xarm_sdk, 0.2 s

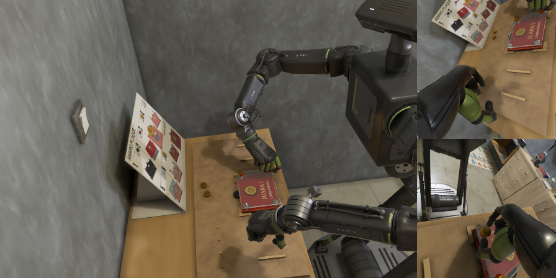R 388 -74 47, 1 1 -100, -72 69 -1, 17, tips 17 25 107, 18 68 108, 6 45 63, -10 43 56, -22 42 51. L 450 295 130, 0 -1 -100, -69 73 -1, 21, tips 17 -21 107, 17 -72 108, 6 -44 74, -10 -40 67, -22 -39 60. Base. Camera 550 969 992, 2 -80 -59, -99 6 -11
right.set_servo_cartesian([387.9, -74.0, 46.7, -179.7, 0.8, -133.9])
right.set_gripper_position(149)
right.move_thumb(17.4, 24.6, 106.6)
right.move_index(18.1, 68.3, 107.5)
right.move_middle(6.4, 44.6, 63.0)
right.move_ring(-10.1, 43.2, 56.0)
right.move_little(-22.0, 41.6, 50.7)
left.set_servo_cartesian([450.2, 294.7, 129.7, -179.4, -0.5, -136.7])
left.set_gripper_position(189)
left.move_thumb(16.9, -21.3, 106.7)
left.move_index(16.6, -71.7, 108.0)
left.move_middle(6.4, -43.5, 74.2)
left.move_ring(-9.9, -40.3, 66.5)
left.move_little(-21.6, -38.9, 60.0)
base.move(0.0, 0.0, 0.0)

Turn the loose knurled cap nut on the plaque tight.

right.set_servo_cartesian([386.8, -72.3, 46.7, -179.7, 0.8, -104.9])
right.set_gripper_position(146)
right.move_thumb(17.3, 24.3, 106.4)
right.move_index(17.1, 68.9, 107.2)
right.move_middle(6.4, 42.6, 71.0)
right.move_ring(-10.1, 41.2, 60.0)
right.move_little(-22.0, 39.6, 54.7)
left.set_servo_cartesian([450.4, 295.1, 129.5, -179.4, -0.5, -136.7])
left.set_gripper_position(191)
left.move_thumb(17.4, -21.4, 106.5)
left.move_middle(6.4, -43.5, 74.3)
left.move_ring(-10.0, -40.4, 66.8)
left.move_little(-21.1, -39.0, 60.2)
base.move(0.0, -0.2, 0.0)
